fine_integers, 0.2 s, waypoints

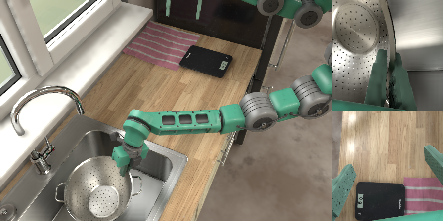R 550 13 1234, -6 58 -81, 99 11 1, 104. L 605 561 916, 21 27 -94, -58 -74 -34, 6. Base. Camera 300 1019 1886, 20 -62 -76, -96 -29 -1
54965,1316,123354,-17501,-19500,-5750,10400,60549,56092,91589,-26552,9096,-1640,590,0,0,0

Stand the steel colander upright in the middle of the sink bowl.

55015,1337,123385,-17496,-19502,-5750,10400,60639,56105,86283,-26475,8872,-1665,0,5,0,0
